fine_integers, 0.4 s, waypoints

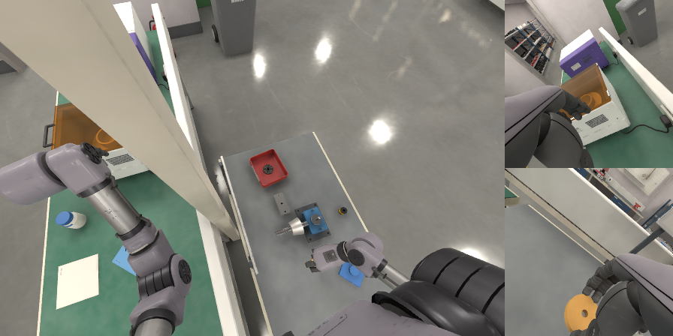R 68 -241 93, 1 1 -100, 19 98 1, 46, tips 15 14 125, 23 76 126, 5 74 125, -12 42 58, -27 39 53. L 607 214 428, 0 0 -100, -100 0 0, 96, tips 15 12 123, 26 -105 124, 5 -106 125, -16 -106 122, -40 -102 103. Base. Head -30 66. Camera 211 -30 945, 35 -20 -91, -50 -87 0
6817,-24086,9293,2942,31237,164,4607,1511,1388,12458,2307,7570,12555,500,7420,12526,-1161,4163,5816,-2736,3856,5322,60721,21447,42850,22204,-22212,4,9600,1501,1200,12308,2592,-10544,12443,500,-10621,12530,-1612,-10634,12168,-3973,-10203,10318,0,0,0,-5236,11521

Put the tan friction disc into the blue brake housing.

11373,-27524,15446,2947,31264,33,3066,1501,2504,12326,2307,7060,12448,500,6927,12421,-1156,4150,5797,-2733,3948,5330,60741,21433,42844,22211,-22215,8,9600,1499,1200,12308,2592,-10544,12443,500,-10621,12529,-1612,-10634,12168,-3973,-10203,10318,10,12,3,-5229,11506
